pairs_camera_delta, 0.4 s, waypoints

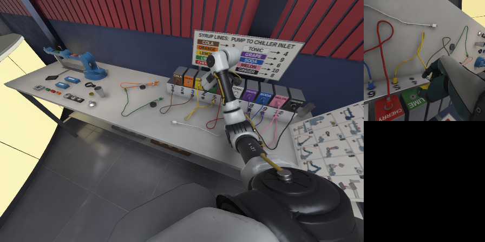R 168 -189 706, 28 1 96, -81 54 23, 15, tips 15 26 124, 15 68 125, 6 44 74, -10 41 65, -22 39 59. Base. Head -25 48. Camera 600, 1 -64 -76

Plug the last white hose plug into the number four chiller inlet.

position x=-115 y=+31 z=-14 rotation rx=-1.4 ry=-28.5 rz=-12.7 grip=-1 thumb thumb_x=+0 thumb_y=+0 thumb_z=+0 index index_x=+0 index_y=+0 index_z=+0 middle middle_x=+0 middle_y=-1 middle_z=+1 ring ring_x=+0 ring_y=-1 ring_z=+0 little little_x=+0 little_y=+0 little_z=-1 | base forward=+0 left=+0 turn_left=+0.0
